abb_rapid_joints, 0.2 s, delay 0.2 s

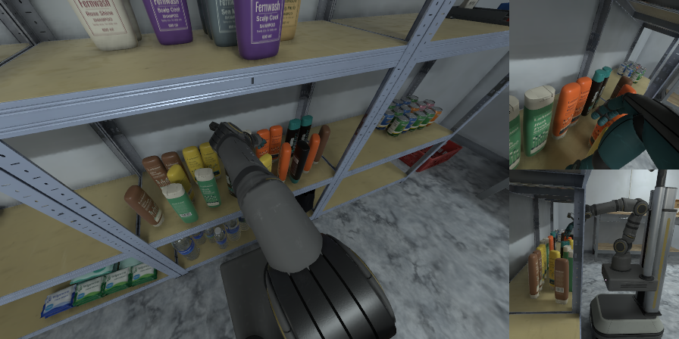R joints 34 -24 41 123 -30 51 107, 431 -16 240, 44 5 -90, 22 -97 6, 67, tips 12 -1 104, 18 79 106, 3 78 105. Torso joints 173. Base. Camera 12 130 640, 61 -25 -75, -37 -93 0
MoveAbsJ [33.9,-23.8,40.6,123.1,-29.6,50.7,107.1], vmax, fine, tool0;
g_MoveTo 66.6;
Set_thumb [12.3,-0.6,104.5];
Set_index [17.5,78.8,105.6];
Set_middle [2.9,78.4,105.0];
Set_torso [173.0];
Set_base [0.0,0.0,0.0];

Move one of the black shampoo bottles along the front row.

MoveAbsJ [24.7,-20.4,38.6,118.8,-23.6,51.5,91.9], vmax, fine, tool0;
g_MoveTo 66.1;
Set_thumb [12.4,-0.5,104.5];
Set_index [17.1,78.6,105.4];
Set_middle [2.9,78.6,105.0];
Set_base [0.2,-0.2,0.0];
